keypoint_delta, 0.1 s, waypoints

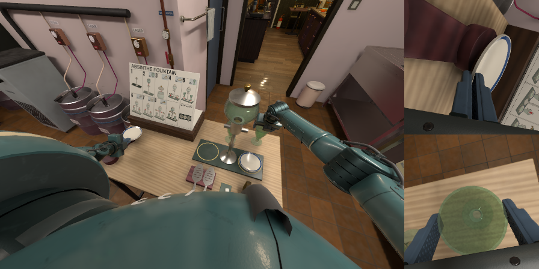R 328 524 507, 15 90 42, 94 0 -33, 77. L -421 597 479, 6 60 80, 5 -80 60, 3. Base. Head 20 49. Camera 641, 0 75 66, 100 0 0

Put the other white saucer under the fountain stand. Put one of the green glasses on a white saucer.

R501494500502500496494500500 L498496499504504497504496503 B499500500
